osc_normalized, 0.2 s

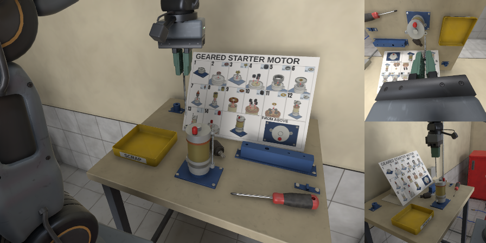R 412 -112 313, 0 0 -100, -13 99 0, 8. Base. Camera -63 -289 471, 80 32 -51, 34 -94 -6

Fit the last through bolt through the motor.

[0.001, 0.003, -0.075, 0.000, 0.000, 0.000, 1.00, 0.000, 0.000, 0.000]
